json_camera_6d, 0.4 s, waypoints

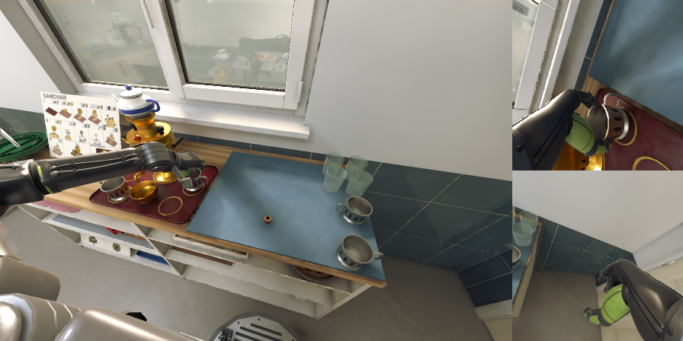R 506 97 252, 1 74 67, 68 -50 54, 38, tips 15 10 124, 15 84 125, 6 43 74, -10 40 66, -22 39 60. L -250 19 673, -31 52 80, -61 54 -58, 66, tips 16 -9 124, 24 -89 125, 6 -89 125, -10 -43 56, -22 -42 51. Base. Head 14 43. Camera 546, 0 -73 -68
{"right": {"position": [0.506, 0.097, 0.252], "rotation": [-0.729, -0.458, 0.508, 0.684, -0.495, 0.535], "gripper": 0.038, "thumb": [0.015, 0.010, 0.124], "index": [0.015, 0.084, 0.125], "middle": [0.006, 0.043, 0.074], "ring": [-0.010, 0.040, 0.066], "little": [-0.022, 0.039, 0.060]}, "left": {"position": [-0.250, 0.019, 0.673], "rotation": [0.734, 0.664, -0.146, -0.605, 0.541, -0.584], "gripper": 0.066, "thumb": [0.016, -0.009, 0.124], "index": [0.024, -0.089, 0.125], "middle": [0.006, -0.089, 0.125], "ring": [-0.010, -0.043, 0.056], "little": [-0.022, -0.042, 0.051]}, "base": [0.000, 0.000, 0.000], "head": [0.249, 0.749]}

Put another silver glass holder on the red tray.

{"right": {"position": [0.506, 0.097, 0.252], "rotation": [-0.729, -0.458, 0.508, 0.684, -0.495, 0.536], "gripper": 0.038, "thumb": [0.015, 0.011, 0.124], "index": [0.015, 0.083, 0.125], "middle": [0.006, 0.043, 0.075], "ring": [-0.010, 0.040, 0.066], "little": [-0.021, 0.039, 0.060]}, "left": {"position": [-0.254, 0.029, 0.679], "rotation": [0.731, 0.664, -0.160, -0.616, 0.540, -0.573], "gripper": 0.051, "thumb": [0.018, -0.041, 0.119], "index": [0.023, -0.071, 0.124], "middle": [0.006, -0.071, 0.122], "ring": [-0.010, -0.043, 0.056], "little": [-0.021, -0.042, 0.051]}, "base": [0.000, 0.000, 0.000], "head": [0.248, 0.749]}
